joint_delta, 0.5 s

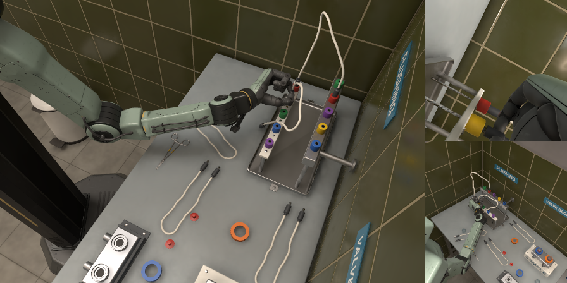R joints 2 20 84 61 -40 -141, 826 81 1015, 98 -10 -17, 10 99 3, 0, tips 23 42 128, 25 67 130, 8 54 76, -14 52 67. Torso joints 679. Base. Camera 521 -584 1770, 4 55 -83, 100 -7 0

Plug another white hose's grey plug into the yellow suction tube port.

R509501454550510436501t504527483i506475481m500500500r500500500 T499 B500500500
